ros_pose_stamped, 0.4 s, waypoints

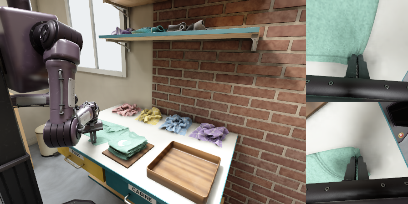R 246 -57 15, -1 0 -100, -89 46 1, 3. L 282 183 14, 0 1 -100, -99 -13 0, 2. Base. Camera -220 -782 530, 79 53 -32, 56 -83 1
right_pose: {position: {x: 0.2461, y: -0.0570, z: 0.0152}, orientation: {x: 0.522, y: -0.853, z: -0.002, w: 0.002}}
right_gripper: {position: 0.0034}
left_pose: {position: {x: 0.2818, y: 0.1830, z: 0.0144}, orientation: {x: -0.751, y: 0.660, z: 0.003, w: 0.003}}
left_gripper: {position: 0.0019}
base: {forward: 0.0000, left: 0.0000, turn_left: 0.000}

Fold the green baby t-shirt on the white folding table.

right_pose: {position: {x: 0.2497, y: -0.0586, z: 0.0269}, orientation: {x: 0.546, y: -0.837, z: 0.019, w: -0.038}}
right_gripper: {position: 0.0001}
left_pose: {position: {x: 0.2819, y: 0.1832, z: 0.0183}, orientation: {x: -0.747, y: 0.662, z: -0.037, w: 0.038}}
left_gripper: {position: 0.0000}
base: {forward: 0.0001, left: 0.0001, turn_left: 0.000}
